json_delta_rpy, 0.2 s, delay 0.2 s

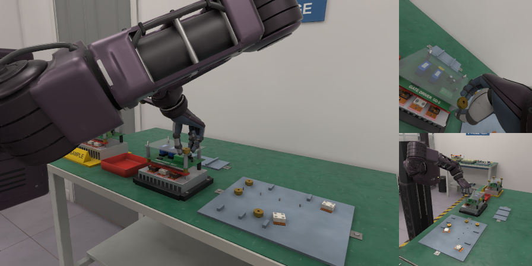R 443 -89 124, -1 1 -100, 99 -15 -1, 25, tips 12 20 104, 20 59 105, 5 58 105, -8 35 54, -19 33 49. Base. Camera -59 -476 324, 80 55 -24, 57 -82 2

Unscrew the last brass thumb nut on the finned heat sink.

{"arm": {"position": {"x": -0.4, "y": -0.4, "z": 0.4}, "rotation": {"roll": 0.1, "pitch": -0.1, "yaw": -21.4}, "grip": 0.21, "thumb": {"thumb_x": 0.0, "thumb_y": 2.1, "thumb_z": 0.0}, "index": {"index_x": 0.0, "index_y": -2.0, "index_z": 0.0}, "middle": {"middle_x": 0.0, "middle_y": -2.0, "middle_z": 0.0}}}
